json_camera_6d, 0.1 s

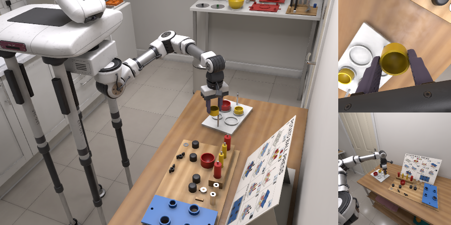R 201 -15 1426, 6 81 58, -95 22 -21, 42. Base. Camera 967, -6 -81 -58
{"arm": {"position": [0.201, -0.015, 1.426], "rotation": [0.304, 0.538, -0.786, -0.951, 0.224, -0.214], "gripper": 0.042}, "base": [0.000, 0.000, 0.000]}

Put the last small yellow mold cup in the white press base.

{"arm": {"position": [0.216, -0.045, 1.464], "rotation": [0.304, 0.540, -0.785, -0.951, 0.225, -0.214], "gripper": 0.032}, "base": [0.000, 0.000, 0.000]}
